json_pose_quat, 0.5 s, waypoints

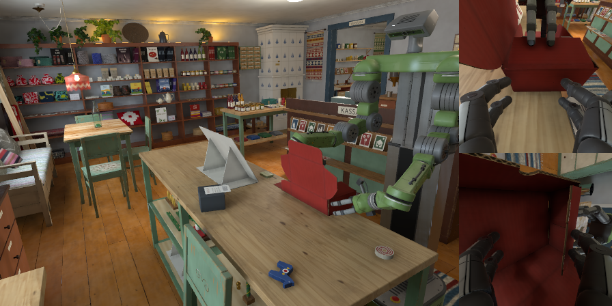R 532 -42 59, 2 64 -76, 2 76 64, 116, tips 18 -66 147, 18 66 147, -18 66 147, -18 -66 147. L 547 95 49, -4 -87 -49, -100 5 0, 81, tips 18 49 147, 18 -48 146, -18 -49 147, -18 49 147. Base. Camera 1427 818 607, -44 -85 -29, -88 47 -5
{"right": {"position": [0.532, -0.042, 0.059], "rotation": [0.007, 0.014, 0.939, 0.343], "gripper": 0.116, "thumb": [0.018, -0.066, 0.147], "index": [0.018, 0.066, 0.147], "middle": [-0.018, 0.066, 0.147], "ring": [-0.018, -0.066, 0.147]}, "left": {"position": [0.547, 0.095, 0.049], "rotation": [0.365, 0.594, -0.627, 0.348], "gripper": 0.081, "thumb": [0.018, 0.049, 0.147], "index": [0.018, -0.048, 0.146], "middle": [-0.018, -0.049, 0.147], "ring": [-0.018, 0.049, 0.147]}, "base": [0.000, 0.000, 0.000]}

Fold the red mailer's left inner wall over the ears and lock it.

{"right": {"position": [0.530, -0.043, 0.047], "rotation": [0.003, 0.010, 0.936, 0.353], "gripper": 0.126, "thumb": [0.017, -0.077, 0.144], "index": [0.018, 0.064, 0.147], "middle": [-0.018, 0.064, 0.147], "ring": [-0.018, -0.076, 0.144]}, "left": {"position": [0.521, 0.069, 0.080], "rotation": [0.367, 0.602, -0.609, 0.363], "thumb": [0.018, 0.048, 0.147]}}
